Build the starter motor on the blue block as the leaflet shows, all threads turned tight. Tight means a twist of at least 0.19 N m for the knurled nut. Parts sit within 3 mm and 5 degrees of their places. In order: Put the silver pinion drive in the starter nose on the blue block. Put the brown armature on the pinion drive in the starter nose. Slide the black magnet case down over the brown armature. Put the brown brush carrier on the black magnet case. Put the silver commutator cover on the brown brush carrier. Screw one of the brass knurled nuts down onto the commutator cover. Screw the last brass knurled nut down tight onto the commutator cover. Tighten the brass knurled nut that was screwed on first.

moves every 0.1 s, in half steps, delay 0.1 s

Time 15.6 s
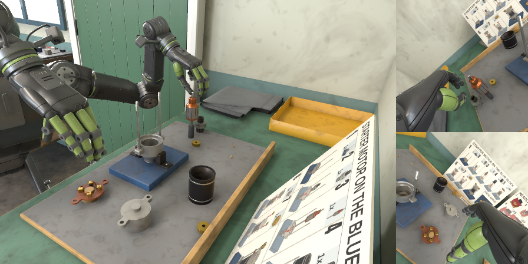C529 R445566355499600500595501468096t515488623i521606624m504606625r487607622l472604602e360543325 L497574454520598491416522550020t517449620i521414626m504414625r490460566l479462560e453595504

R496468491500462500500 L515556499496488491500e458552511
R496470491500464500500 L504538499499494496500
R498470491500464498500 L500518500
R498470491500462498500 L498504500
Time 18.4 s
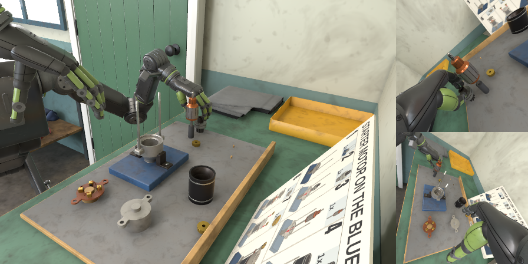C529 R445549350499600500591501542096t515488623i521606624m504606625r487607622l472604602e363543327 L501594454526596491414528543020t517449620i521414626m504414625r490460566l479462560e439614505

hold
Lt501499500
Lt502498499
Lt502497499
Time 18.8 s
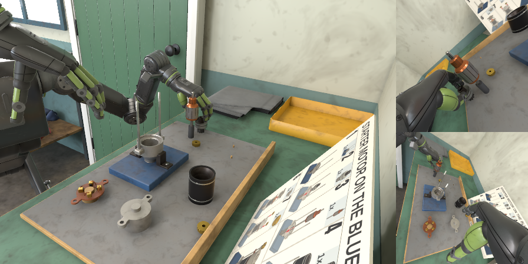C529 R445549350499600500591501542096t515488623i521606624m504606625r487607622l472604602e363543327 L502595454526596491414527542019t517449619i521414626m504414625r490460566l479462560e439614505

Lt501499500i500505500m500505500
Lt499501501i500508500m499506501
Lt498503501i500508500
Lt497502500i501508499m499506500
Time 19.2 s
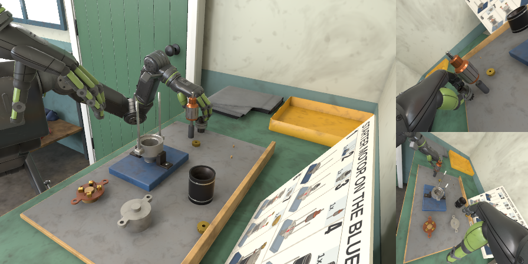C529 R445549350499600500591501542096t515488623i521606624m504606625r487607622l472604602e363543327 L502595454526596491414527542015t519448619i521418626m504418626r490460566l479462560e439614505

Li501509499m500506499
L498498500i500508499m500507499
Lt500497498m501507499
Lt502494497
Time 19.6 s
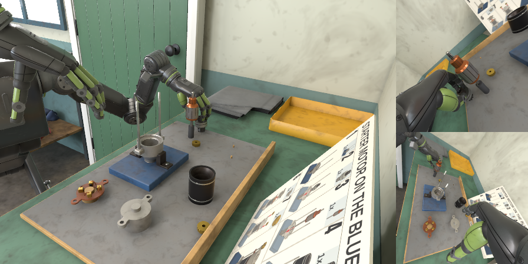C529 R444549350499600500591501542096t515488623i521606624m504606625r487607622l472604602e363543327 L502595454526596491414528542012t516451620i523426625m503423626r490460566l479462560e439614505

hold
hold
L498482500
L498464500
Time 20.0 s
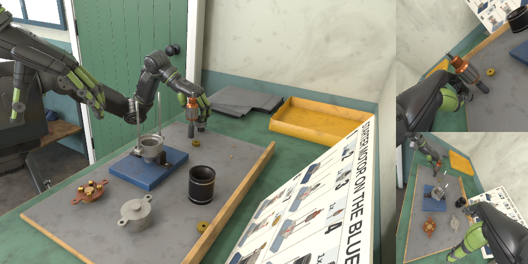C529 R445549350499600500591501542096t515488623i521606624m504606625r487607622l472604602e363543327 L502595454526596491414528542011t517451620i522426625m503424626r490460566l479462560e439614505

L498438500500498500500
L496414499500496500500
R496498499 L496400499500494500500
L496396499
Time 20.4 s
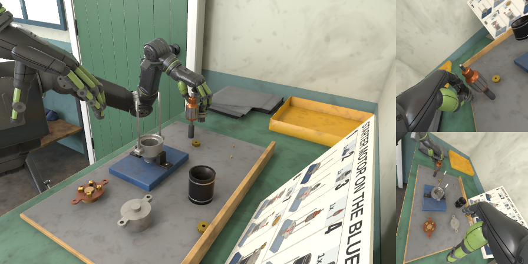C529 R445549350499600500591501542096t515488623i521606624m504606625r487607622l472604602e363543327 L502583454526596491413527541011t518451620i522427625m503424626r490460566l479462560e447604507

L498396500498496500500
L498396500498494500500
L497394497500494500500
L495396495500494498500
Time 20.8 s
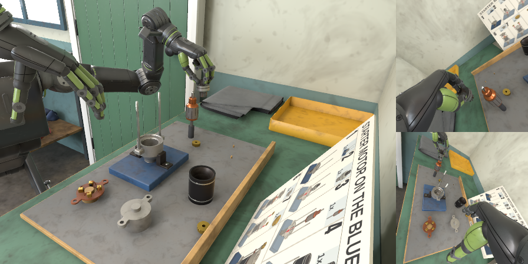C529 R445549350499600500591501542096t515488623i521606624m504606625r487607622l472604602e363543327 L502561454526596492411527538011t518451620i522427625m503424626r490460566l479462560e453580511

L488400483499494498500
L477408466498494500500e470376505
L464430444500494500500e474390490
L452456425500494500500
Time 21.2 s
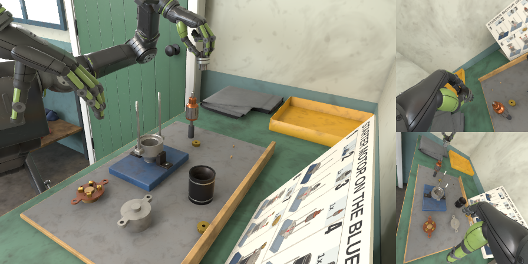C529 R445549350499600500591501542096t515488623i521606624m504606625r487607622l472604602e363543327 L499539450526596493410527533011t518451620i522427625m503424626r490460566l479462560e447550515

L448478417
L445492413498496500500
L445498413500494500500
L445498413500494500500
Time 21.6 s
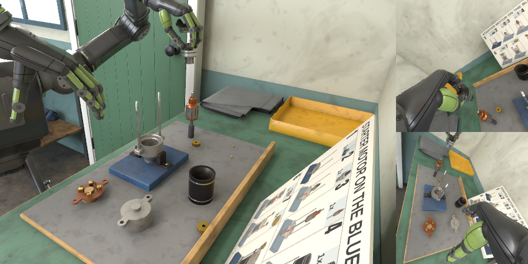C529 R445549350499600500591501542096t515488623i521606624m504606625r487607622l472604602e363543327 L489533432527596494408527530011t518451620i522427625m503424626r490460566l479462560e442530509

L443498412498496500500
L444500415498496500500e486440437
L445512419500494500500e489448434
L450530424500494500500e502464433
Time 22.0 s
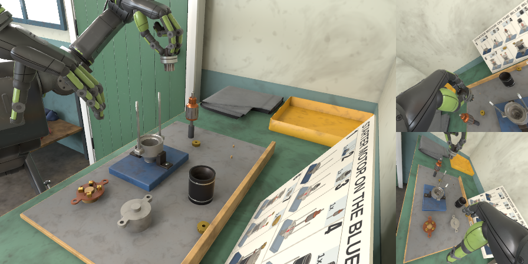C529 R444549350499600500591501542096t515488623i521606624m504606625r487607622l472604602e363543327 L477534413527596495407527526010t518451620i522427625m503424626r490460566l479462560e438514496

L461556441498494500500e517488445
L472580460498494500500e531508456
L484592482500496502500e538522470
L493596496500496502500e534524479
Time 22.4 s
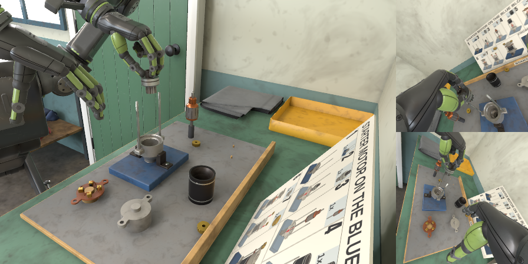C529 R445550350499600500591501542096t515488623i521606624m504606625r487607622l472604602e363543327 L469546400528596497406528521011t518451620i522427625m503424626r490460566l479462560e441510483

L496592501498496500500e527518484
L496582501500496500500e521514482
L496560501
L496538501
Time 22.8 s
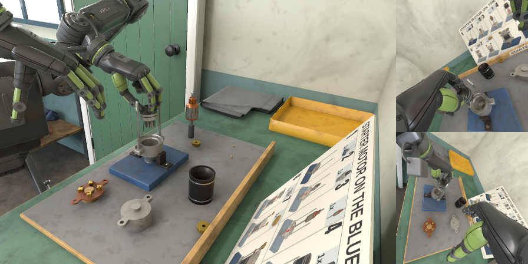C529 R445549350499600500591501542096t515488623i521606624m504606625r487607622l472604602e363543327 L469567399527596497405527518010t518451620i522427625m503424626r490460566l479462560e447514479

L496518501
hold
hold
L498496500
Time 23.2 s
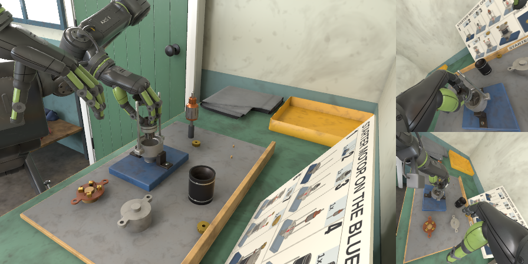C529 R445549350499600500591501542096t515488623i521606624m504606625r487607622l472604602e363543327 L468572399527596498405527518010t518451620i522427625m503424626r490460566l479462560e449515477

L499496498
L501496494501500504500
L504498491502500509500
L502508492
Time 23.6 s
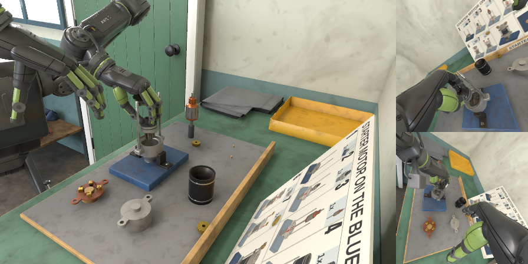C529 R445549350499600500591501542096t515488623i521606624m504606625r487607622l472604602e363543327 L469572398526597498405526518010t518451620i522427625m503424626r490460566l479462560e449515477

L499518498500500502500
L496526499
L498528501
L498528501
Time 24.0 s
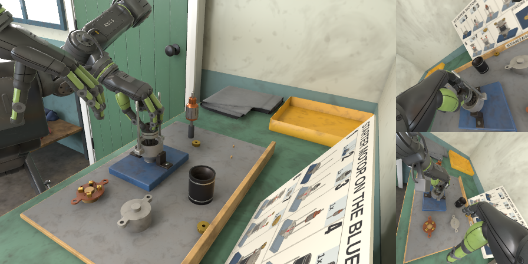C529 R445549350499600500591501542096t515488623i521606624m504606625r487607622l472604602e363543327 L469576397523597498404523518010t518451620i522427625m503424626r490460566l479462560e450516475

L496526501
L496524499
L496522499
L496512501
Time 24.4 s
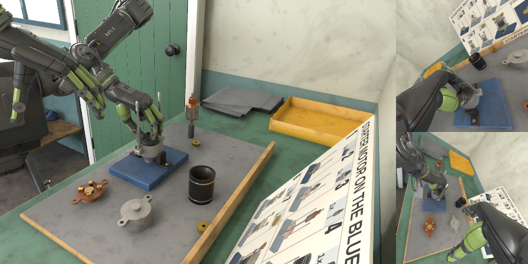C529 R445549350499600500591501542096t515488623i521606624m504606625r487607622l472604602e363543327 L469583397523597498404523518010t518451620i522427625m503424626r490460566l479462560e452517473

hold
Lt500498500
Lt499497501
Lt499494500i500493500m500493500
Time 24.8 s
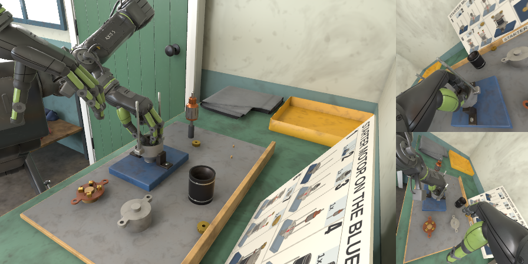C529 R445549350499600500591501542096t515488623i521606624m504606625r487607622l472604602e363543327 L469585397523597498404523518010t518451620i522426625m503424626r490460566l479462560e452518473

Lt499492498i500492500
L498498500t499492497i499491500m500493500
Lt498497498i500492500m500495500
L500498500t498503500i500496500m500499500
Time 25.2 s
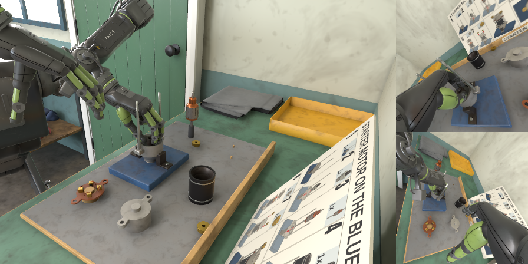C529 R444549350499600500591501542096t515488623i521606624m504606625r487607622l472604602e363543327 L469585397523597498404523518014t517447621i522419625m503417626r490460566l479462560e452518473

Lt498507501i501499500m500501500
Lt499507501i501501500m500503500
Lt500508501m500504500
Lt501505500i500501500m500505500
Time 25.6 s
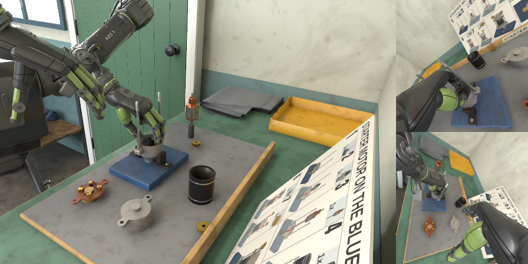C529 R445549350499600500591501542096t515488623i521606624m504606625r487607622l472604602e363543327 L469585397523597498404523518020t516451621i523415625m503416626r490460566l479462560e452518473

Lt503501499
Lt503494498
Lt504489496m500498500
Lt502490497m500497500
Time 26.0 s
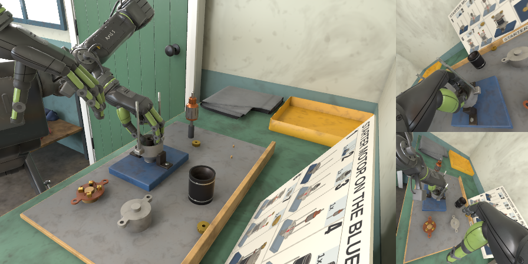C529 R445549350499600500591501542096t515488623i521606624m504606625r487607622l472604602e363543327 L469585398523597498404523518018t518452619i523416625m503421626r490460566l479462560e452518473

L498494500t500489497m500495500
L500482500t498491498m500498500
L502466500t496494499
L502446500t495499499e490492516
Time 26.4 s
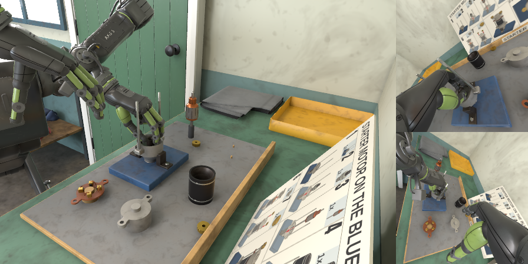C529 R444549350499600500591501542096t515488623i521606624m504606625r487607622l472604602e363543327 L469584397523597498404523518013t519444619i523416625m503417626r490460566l479462560e452517473

L500428500500502500500t497506501e487490521
L498414500501512502500t500508502i499500500e486494534
L498406500503524505500t502506502m501499499e487502544
L503406505504530507500i499500500e491510547
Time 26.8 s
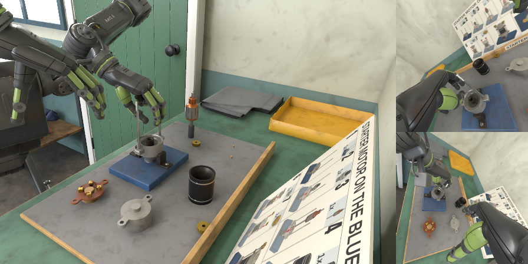C529 R445549350499600500591501542096t515488623i521606624m504606625r487607622l472604602e363543327 L469570397522598498405522522015t515446619i522416625m503417626r490460566l479462560e449516479

L511412513504532507500i499500500e497518547
L521432532504534507500
L533454549505534505500
L546480567505532505500
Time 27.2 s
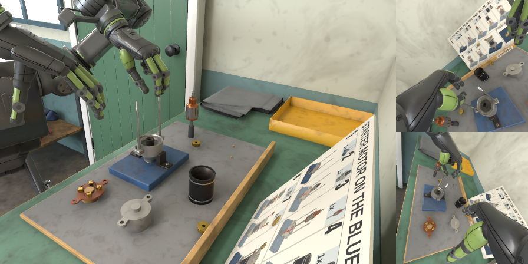C529 R444549350499600500591501542096t515488623i521606624m504606625r487607622l472604602e363543327 L472552401515599497412515544018t517449620i521416625m504416625r490460566l479462560e448520489

L551496578504532507500
L553508581504532507500
L555514581507532506500
L555516581507534506500
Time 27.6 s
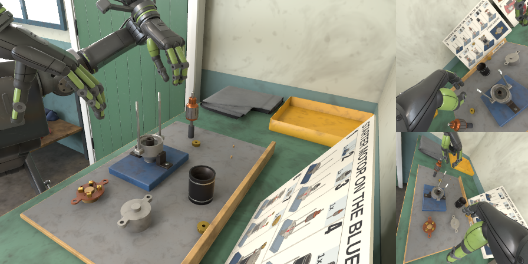C529 R445549350499600500591501542096t515488623i521606624m504606625r487607622l472604602e363543327 L483550417509600497424509565018t517449620i521416625m504416625r490460566l479462560e451536503

L551518578504532507500
L550518576505530505500
L545518568505528505500
L527520543503518503500
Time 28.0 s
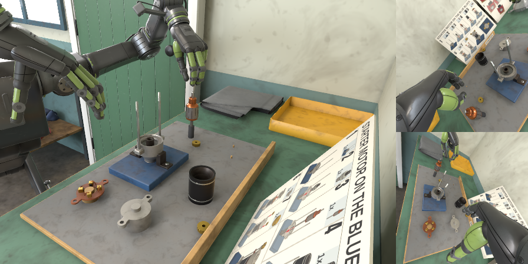C529 R445549350499600500591501542096t515488623i521606624m504606625r487607622l472604602e363543327 L495555435503600499442503582018t517449620i521416625m504416625r490460566l479462560e452550510

L510522519504508501500
L501514506
hold
hold
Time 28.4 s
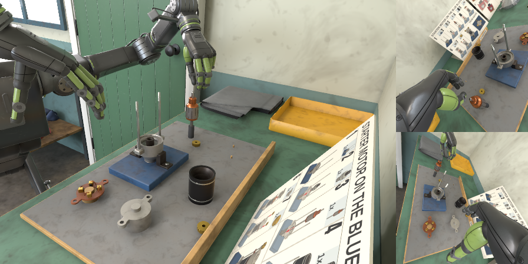C529 R445549350499600500591501542096t515488623i521606624m504606625r487607622l472604602e363543327 L499560441500600501450500587018t517449620i521416625m504416625r490460566l479462560e452554511

hold
Lt498530505i503512500m502512500l500499500
hold
hold
hold
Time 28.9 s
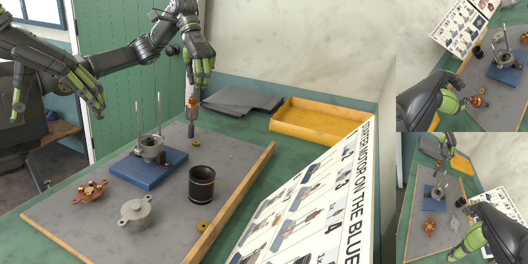C529 R445549350499600500591501542096t515488623i521606624m504606625r487607622l472604602e363543327 L499560441501600501450500586030t516470624i524425625m506425625r490460566l479461560e452554511

L496504499498502500500
L493516502
L493530504
L493542502500502500500
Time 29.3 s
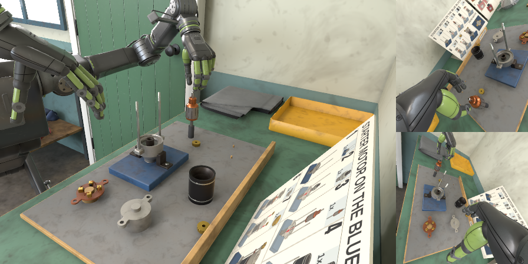C529 R445549350499600500591501542096t515488623i521606624m504606625r487607622l472604602e363543327 L499562441501600500450500587036t515478625i524427625m506428625r490460566l479461560e452556512

L496544501
L496536501
L496522501
hold
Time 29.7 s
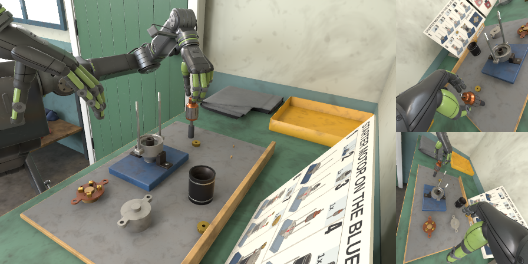C529 R445549350499600500591501542096t515488623i521606624m504606625r487607622l472604602e363543327 L498571441501600500451500587036t515479625i524428625m506428625r490460566l479461560e451564514

hold
hold
Lt500494500i500505500m500505500
hold
Lt500494500i500505500m500505500
